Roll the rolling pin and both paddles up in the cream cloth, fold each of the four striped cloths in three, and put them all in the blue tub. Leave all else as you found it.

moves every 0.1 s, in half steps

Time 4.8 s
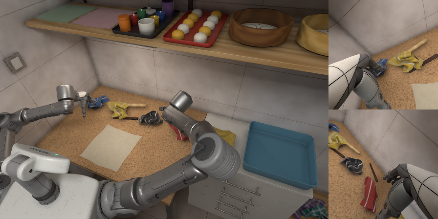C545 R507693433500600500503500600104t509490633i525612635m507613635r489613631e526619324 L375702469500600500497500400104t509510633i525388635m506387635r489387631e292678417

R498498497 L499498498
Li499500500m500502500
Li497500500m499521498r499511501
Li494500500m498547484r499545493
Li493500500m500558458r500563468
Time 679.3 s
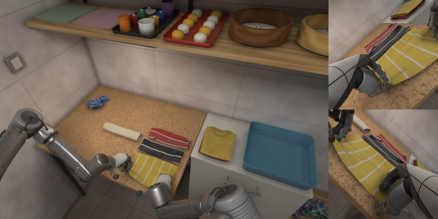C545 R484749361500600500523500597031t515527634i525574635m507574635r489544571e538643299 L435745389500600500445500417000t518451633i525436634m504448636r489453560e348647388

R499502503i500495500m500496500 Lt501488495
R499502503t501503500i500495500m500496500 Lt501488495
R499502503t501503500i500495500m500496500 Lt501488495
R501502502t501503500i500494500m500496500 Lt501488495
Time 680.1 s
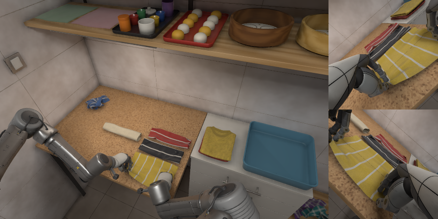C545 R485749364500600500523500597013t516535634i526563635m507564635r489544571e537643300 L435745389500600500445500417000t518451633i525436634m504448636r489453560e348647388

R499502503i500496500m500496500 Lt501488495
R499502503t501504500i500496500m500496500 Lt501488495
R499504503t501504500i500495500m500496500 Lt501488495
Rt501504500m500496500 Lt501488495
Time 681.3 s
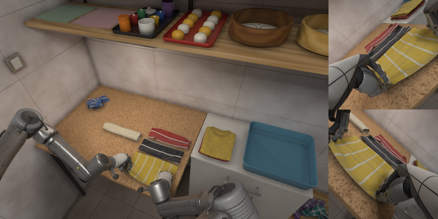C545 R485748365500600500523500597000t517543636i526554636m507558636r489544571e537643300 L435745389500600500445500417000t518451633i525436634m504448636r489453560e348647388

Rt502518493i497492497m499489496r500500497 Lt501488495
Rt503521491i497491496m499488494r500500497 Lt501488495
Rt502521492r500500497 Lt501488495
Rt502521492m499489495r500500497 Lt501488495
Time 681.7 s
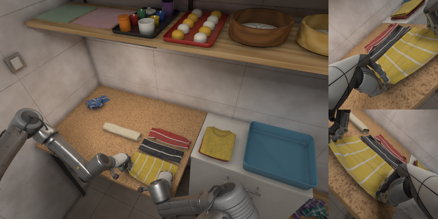C545 R485748365500600500523500597000t517544635i525552635m508556636r489544567e537643300 L435745389500600500445500417000t518451633i525436634m504448636r489453560e348647388

R498504497t502521492r500500497 Lt501488495
R499498498500500500500t502521492r500500497 Lt501488495
R499494498t502521492r500501497 Lt501488495
R500490500t502521492r500501497 Lt501488495
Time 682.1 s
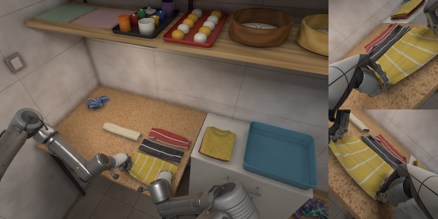C545 R485748365500600500523500597000t517544635i525552635m508556636r489545563e537643300 L435745389500600500445500417000t518451633i525436634m504448636r489453560e348647388

R500484500t502521492 Lt501488495
R500482500t502521492r500501498 Lt501488495
R500486500t502521492 Lt501488495
Rt502521492r499501499 Lt501488495
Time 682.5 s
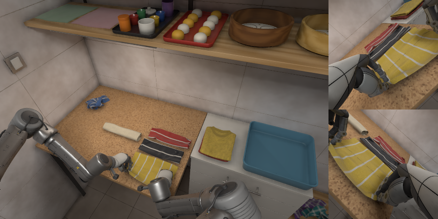C545 R486745365500600500523500597000t517544635i525552635m508556636r489546561e537641300 L435745389500600500445500417000t518451633i525436634m504448636r489453560e348647388

Rt502521492 Lt501488495
Rt502521492 Lt501488495
Rt502521492 Lt501488495
Rt502521492 Lt501488495
R500494500499502503500t502521492 L499494498499498498500t501488495
R501488502498506505500t502521492 L498488501495496498500t501488495
R504480502495510507500t502521492 L498480505492494498500t501488495
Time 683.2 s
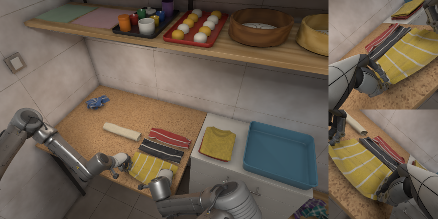C545 R486744366498600500525501597000t517544635i525552635m508556636r488546560e537640299 L435744389501600499446499416000t518451633i525436634m504448636r489453560e348646388

R506474506493512508500t502521492 L500474509488492500500t501488495
R507470512489510509500t502521492 L503472514488494502500t501488495
R509470520488504507500t502521492e483448519 L507470521487496505500t501488495
R512472525485500506500t502521492e475446525 L512472525485498506500t501488495
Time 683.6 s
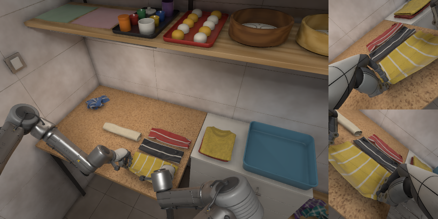C545 R487739368492599493530509595000t517544635i525552635m508556636r488546560e536632300 L436739392500600490450491414000t518451633i525436634m504448636r489453560e348640389

R515478531484500504500t502521492 L514478529486500508500t501488495
R514484533484500504500t502521492 L516484532487502510500t501488495
R516490537484500504500t502521492e469478531 L516490537486500508500t501488495e546462499
R516494537484500504500t502521492e470486533 L516492537486500508500t501488495e550466495
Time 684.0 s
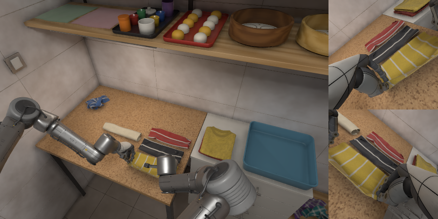C545 R490736375488598481530521593000t517544635i525552635m508556636r488546560e531624306 L439736398494598479450479416000t518451633i525436634m504448636r489453560e354631388

R516496537484500504500t502521492e467490535 L516494537486500508500t501488495
R516500537486500503500t502521492e469502534 L515500535487500510500t501488495
R515506535488500502500t502521492e469508534 L515508535489500509500t501488495
R513516532488500502500t502521492e464516539 L516514532491500508500t501488495
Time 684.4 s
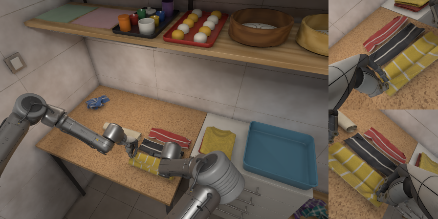C545 R494737382485594471528532590000t517544635i525552635m508556636r488546560e525623312 L442737406488595470452468418000t518451633i525436634m504448636r489453560e364627387

R512518530488500502500t502521492 L515518531491500505500t501488495
R510522526489500501500t502521492 L513520527491500505500t501488495
R509522520494500501500t502521492 L510522522493500504500t501488495
R506520515496500500500t502521492 L506520515t501488495
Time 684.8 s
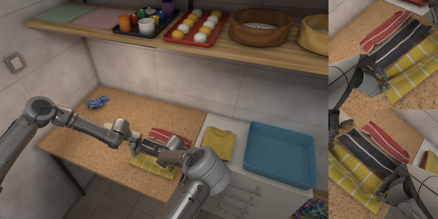C545 R496741388483592464528540587000t517544635i525552635m508556636r488546560e520627318 L445741412485592463453460421000t518451633i525436634m504448636r489453560e371631387

R506516510t502521492 L503518510499500503500t501488495
R501512506t502521492 L503510505t501488495
Rt502521492 Lt501488495
R499498498t502521492 Lt501488495
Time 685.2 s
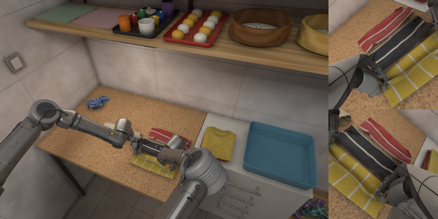C545 R497744390483591463528541587000t517544635i525552635m508556636r488546560e518630319 L446744413483591462454459421000t518451633i525436634m504448636r489453560e373634386

R498496497500500500500t502521492 L496498498t501488495
Rt502521492 Lt501488495
Rt502521492 Lt501488495
Rt502521492 Lt501488495
R499498498t502517493i498495498m498492495 L499498498t500491496i500503499m502507495r500501501
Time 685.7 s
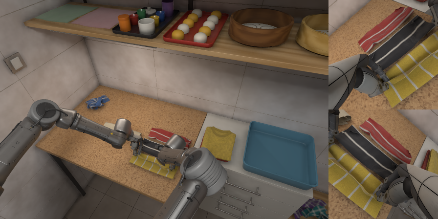C545 R497744390483591462528541587000t517544635i525552635m508556636r488546560e518630319 L446744413484591463454459421000t518451633i525436634m504448636r489453560e373634386

R500498500t500504497i500505501m498502498r501499504 L500496500t499503499i500498500m502496498r500502505
R501496502t498489499i501515501m499514499r500500507 L501496502t497516501i501492501m502483499r500501507
R501494502t497483500i501520501m499517500r501498509 L502494503t496522502i500491501m501482500r500502509
R502492503i500516500m500515501r500498507 L502494503t496524503m501480501r500502507
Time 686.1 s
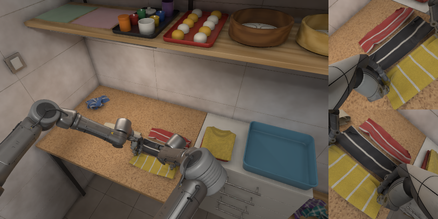C545 R497744391483591463528541587006t517540634i526561636m507564635r489545566e518631319 L446743414484591463454460421008t517458633i525431635m506438635r489455566e373634386

R502492503m500507500 L502492503t498510500i500497500m500491500
R502494503t500498500m500502500 L500494504t500502500m500497500
R501496502 L499494503m500501500
R500496500 L500496500
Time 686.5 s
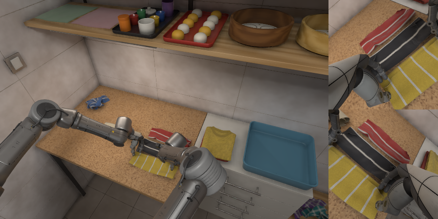C545 R498742392483591462528541587030t515528634i526573636m507574635r489543571e518631319 L447742415484591463454459421031t515473634i525426635m507426635r489457572e374635386

Rm500499500
hold
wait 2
R500490504502500499500 L500490504
R503480510504500500500 L503480510502500496500
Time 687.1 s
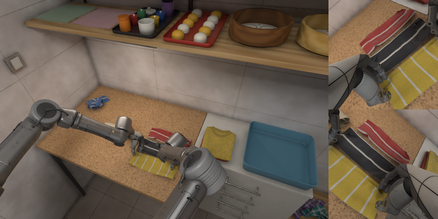C545 R498742392483591463528541587030t515528634i526573636m507573635r489543571e518630319 L447742416484591463454459421030t515472634i525426635m507426635r489457572e374634386

R505466513508502498500 L505466513506500494500
R507456512511502496500e500472496 L503458514510498494500
R506450506515502494500 L500452512512498493500
R502448496515500494500 L494452506514496492500e484466500
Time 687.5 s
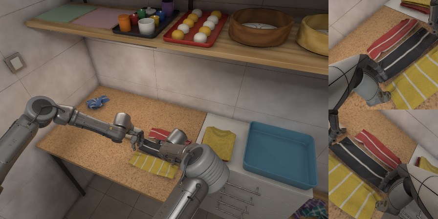C545 R500734396485594470529533590030t515528634i526573636m507573635r489543571e519624318 L448734419488594468453466419030t515472634i525426635m507426635r489457572e371629386

R499448489518500495500 L491452505516494491500e479466500
R498446488518502495500 L488452502517494490500e470470501
R495446482519502494500 L483454503517492490500
R493448479519502494500 L481456504517490490500
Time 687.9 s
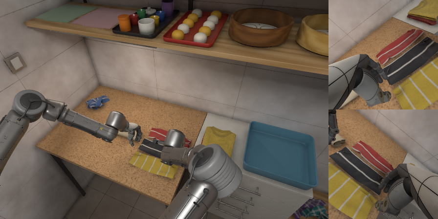C545 R500723394489598483531520593030t515528634i526573636m507573635r489543571e524616311 L446725421495598480455480413030t515472634i525426635m507426635r489457572e364622386

R494458481518502495500 L483464503516490491500
R496470484512500498500 L488474500512494493500
R497484490506500499500 L493486499
R497494495e498498501 L497496499502498499500
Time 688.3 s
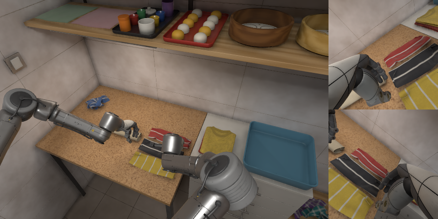C545 R499717392492599492533510594030t515528634i526573636m507573635r489543571e530615304 L444719422501599488458490410030t515472634i525426635m507426635r489457572e357620387

Re494496506 L499500498
hold
hold
hold
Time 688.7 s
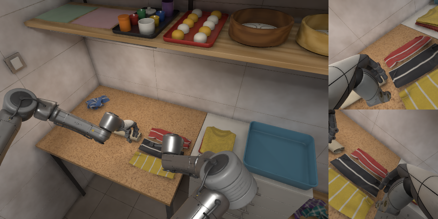C545 R499717392492599492533510594030t515528634i526573636m507573635r489543571e529614305 L444719422501599488459490409030t515472634i525426635m507426635r489457572e357621387

hold
B502501500
B508503500
B517506500
B527509500
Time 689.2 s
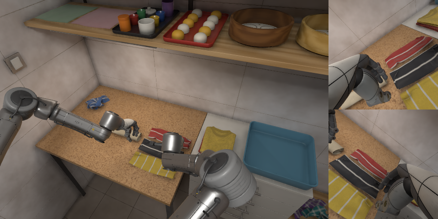C545 R499716394492599493533510594030t515528634i526573636m507573635r489543571e530614308 L444719425501599489459490409030t515472634i525426635m507426635r489457572e358621390

B535512500
B541515499
B545516499
B547517499
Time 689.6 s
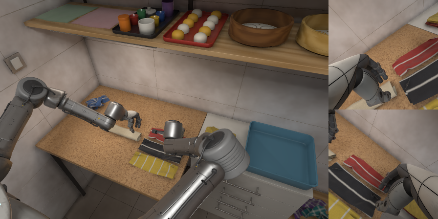C545 R501717412492599492533510594030t515528634i526573636m507573635r489543571e531614325 L446720443501599488459490409030t515472634i525426635m507426635r489457572e359621407

B547517500
B546517500
B542515500
B536513499
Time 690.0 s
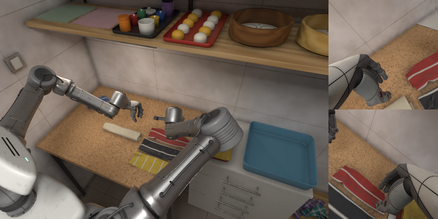C545 R503717432492599492533510594030t515528634i526573636m507573635r489543571e533614345 L448720463501599488459490409030t515472634i525426635m507426635r489457572e361620427

B529510500
B521507500
B512504500
hold
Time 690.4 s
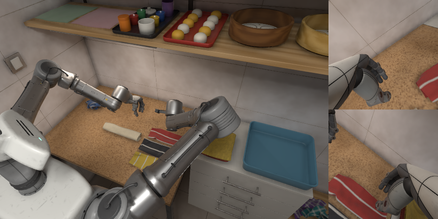C545 R504717442492599492533510594030t515528634i526573636m507573635r489543571e534614354 L449720473501599488459490410030t515472634i525426635m507426635r489457572e362620437

hold
hold
hold
R501502502
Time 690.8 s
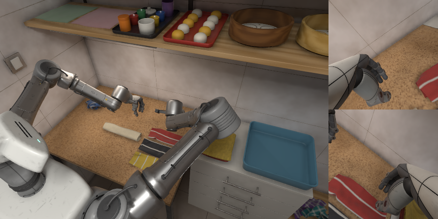C545 R504716441492599492533510594030t515528634i526573636m507573635r489543571e534614354 L449719472501599489459490410030t515472634i525426635m507426635r489457572e362620437

hold
hold
hold
L485496502501496502500
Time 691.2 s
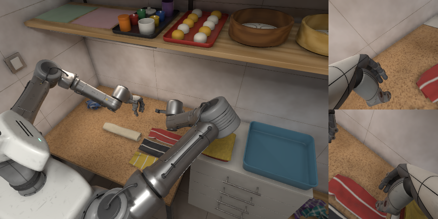C545 R504717442492599492533510594030t515528634i526573636m507573635r489543571e534614355 L449719472501599488459490410030t515472634i525426635m507426635r489457572e362621437

L471498510501492502500
L456500516502488503500
L445500520502484503500
L434498521501482506500e474494499
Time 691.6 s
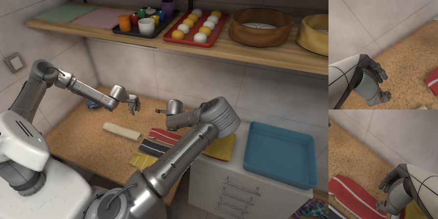C545 R504717442492599492533510594030t515528634i526573636m507573635r489543571e534614355 L441720476500599490466490406030t515472634i525426635m507426635r489457572e357620437

L429498524501480506500e476490498
L429496524502478508500
L428498527504478507500
L428498527504480507500
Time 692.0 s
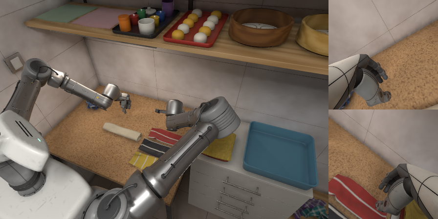C545 R504717442492599492533510594030t515528634i526573636m507573635r489543571e534614355 L426719481497600491481490402030t515472634i525426635m507426635r489457572e350618437

L425498526502480508500e477494497
L427498525502478508500e482494496
L430498526504478507500e480500497
L428498527504478507500e480500497
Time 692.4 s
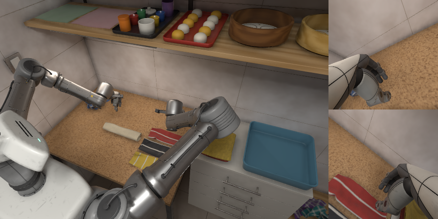C545 R504717442492599492533510594030t515528634i526573636m507573635r489543571e534614355 L413719487494599492495491401030t515472634i525426635m507426635r489457572e344617436

L427498525502480508500
L427496525501480506500
L428498527501478506500
L428498527504478507500
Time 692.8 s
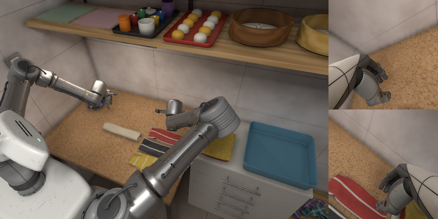C545 R504717442492599492533510594030t515528634i526573636m507573635r489543571e534614355 L396719493490599492512493401030t515472634i525426635m507426635r489457572e338617435

L429498524504480507500
L429498524504480507500e477522499
L428498527502478508500
L428498527502478508500
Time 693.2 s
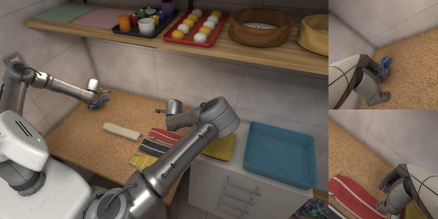C545 R504717442492599492533510594030t515528634i526573636m507573635r489543571e534614355 L381719499487599492527496404030t515472634i525426635m507426635r489457572e332619434

L428496527504480507500
L435496523504482507500
L442496519503482505500e501506502
L453498515502486503500
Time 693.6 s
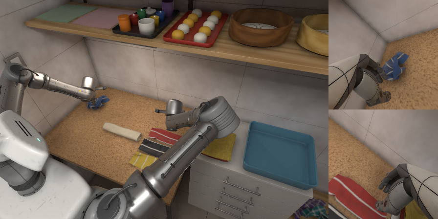C545 R504717442492599492533510594030t515528634i526573636m507573635r489543571e534614355 L367719505484598492541499409030t515472634i525426635m507426635r489457572e329620433

L466498513502490503500
L481498506502494503500
hold
hold
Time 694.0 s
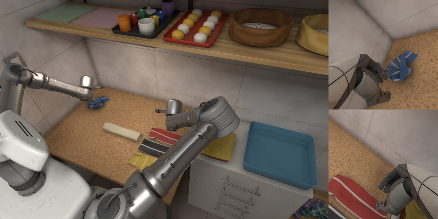C545 R504717442492599492533510594030t515528634i526573636m507573635r489543571e534614355 L362719507483598492545500411030t515472634i525426635m507426635r489457572e328621433

hold
hold
hold
L502496496
hold
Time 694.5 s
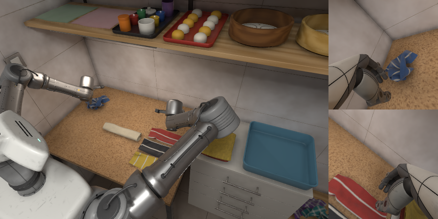C545 R504717442492599492533510594030t515528634i526573636m507573635r489543571e534614355 L362719507483598492545500411030t515472634i525426635m507426635r489457572e328621433

hold
hold
R496490493503502505500 L506492510502498496500t499504500i500496500m500496500
R490480487506502510500 L511488528504496491500t499505500i500495500m500495500
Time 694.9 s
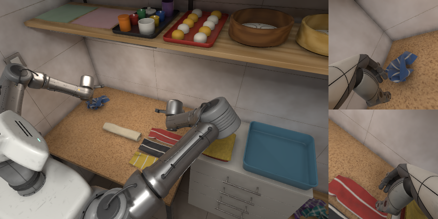C545 R503716441490599493533510594030t515528634i526573636m507573635r489543571e534614354 L363719508484598492546500411034t514474634i526424635m507424635r489457572e329621433

R486470480507504517500 L519482546506494487500i500496500m500496500
R483464478509506520500 L525480557509492483500e532516512
R479460475511506524500 L530476566512490481500e540518514
R475458473512506525500 L531476570514490480500e540524514
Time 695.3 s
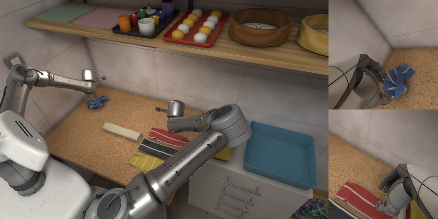C545 R498708437476597501536508593030t515528634i526573636m507573635r489543571e540614346 L369715521497600498551500414040t514477634i526421635m507421635r489457572e333623435

R473458472513508527500 L529478567514490480500e540528514
R471460473513508527500 L526480561512490481500
R472462475513506527500 L522482552512492484500
R472464475513506527500 L519484542509494488500
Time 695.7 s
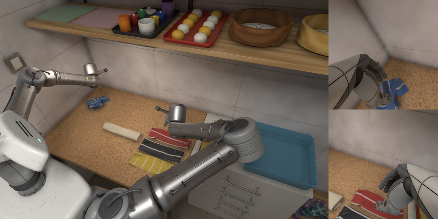C545 R493701433461591510539506592030t515528634i526573636m507573635r489543571e547618335 L374712533508600504556499417040t514477634i526421635m507421635r489457572e340628437

R472466475513506527500 L512488530507496492500
R471468477515506526500 L510492517506496494500
R471470477515506526500 L503494505
R469474478515506526500 L500496500502500499500
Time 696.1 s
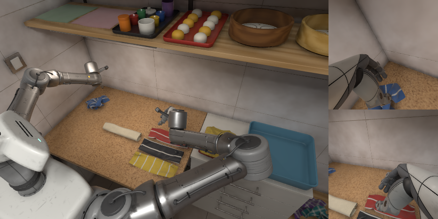C545 R486694430446581521542505591030t515528634i526573636m507573635r489543571e553626326 L376711538512599508558500419040t514477634i526421635m507421635r489457572e343630438

R469474478516506528500
R468476479516506528500e515554471
R468476479516506528500e511556475
R465478483515506526500e509568479 L500498496
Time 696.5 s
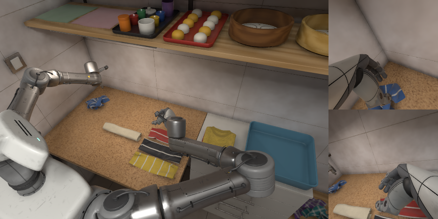C545 R479688426433567532546503589030t515528634i526573636m507573635r489543571e556636319 L376710538512599508558500419040t514477634i526421635m507421635r489457572e343630438

R465480483517504525500e504582479
R465484483518504527500e501584481
R463480484518506527500e496586484
R462486482518506527500e488604486
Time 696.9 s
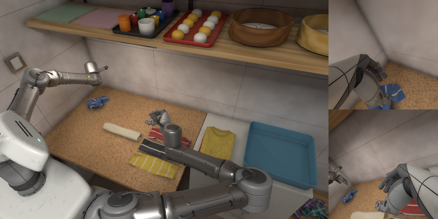C545 R471683423423548543549501587030t515528634i526573636m507573635r489543571e556652315 L376710538512599508558500419040t514477634i526421635m507421635r489457572e343630438

R464488486517506525500e482614485
R468490488515504522500e476612486
R474494491513504518500e473598490
R480496493510504513500e475576493
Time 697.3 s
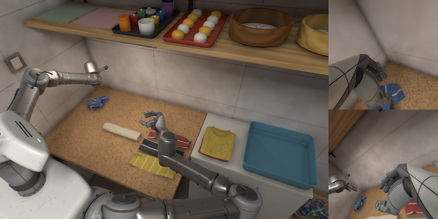C545 R465680421419532549552500585030t515528634i526573636m507573635r489543571e552672312 L376711538512599508558500419040t514477634i526421635m507421635r489457572e343630438

R488498495505502509500e484546495
hold
hold
hold
hold
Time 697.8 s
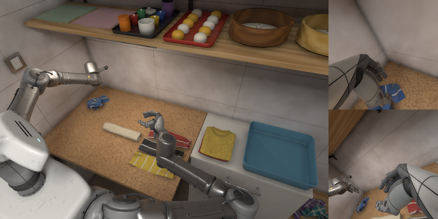C545 R464680421419529550552500585030t515528634i526573636m507573635r489543571e550678311 L376711538512599508558500419040t514477634i526421635m507421635r489457572e343630438

R499506498e499510503 L501506497e510514501
R499520498e499524503 L501520497e510528501
R501538497e498540501 L499536498e510544501
R501550497e497550499 L499550498e508554502
